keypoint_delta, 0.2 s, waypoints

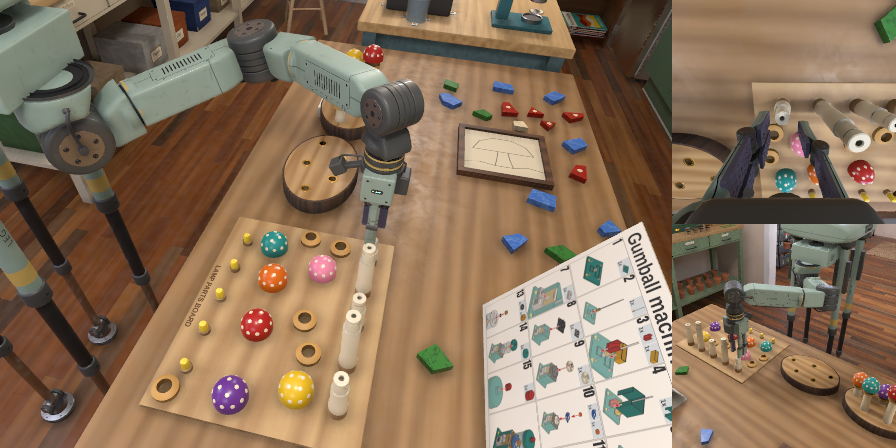R 94 574 563, -1 100 0, -21 0 -98, 36. Base. Camera 689, 3 71 70, 100 -5 0

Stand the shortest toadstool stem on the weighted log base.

R502509500502500500502500500 B500500500
